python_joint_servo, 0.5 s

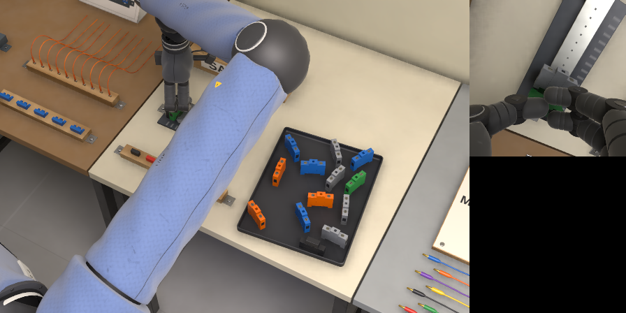R joints 113 -4 -113 90 -67 24 -38, 705 219 875, -3 -2 -100, -75 -66 4, 0, tips 0 -11 156, 15 5 158, -15 10 157. Torso joints 572. Base. Camera 27 -706 2181, 40 44 -80, 72 -69 -2
arm.servo_j([1.965, -0.062, -1.979, 1.563, -1.165, 0.427, -0.672])
arm.gripper.move(0.000)
arm.move_thumb(0.000, -0.011, 0.156)
arm.move_index(0.015, 0.005, 0.158)
arm.move_middle(-0.015, 0.010, 0.157)
torso.move(0.572)
base.move(0.000, 0.000, 0.000)

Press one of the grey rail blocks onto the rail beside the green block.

arm.servo_j([1.947, -0.065, -1.988, 1.560, -1.157, 0.411, -0.672])
arm.move_thumb(0.000, -0.008, 0.155)
arm.move_index(0.015, 0.003, 0.158)
arm.move_middle(-0.015, 0.009, 0.158)
